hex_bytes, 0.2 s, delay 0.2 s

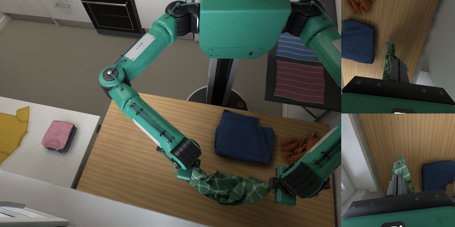R -15 837 168, 0 100 -1, 23 1 97, 2. L 289 834 89, 1 100 0, -23 0 -97, 2. Base. Camera 1984, -9 90 43, 100 9 0

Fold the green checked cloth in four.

8067F4706800800800FFF8057F870B800800800FFF800800800
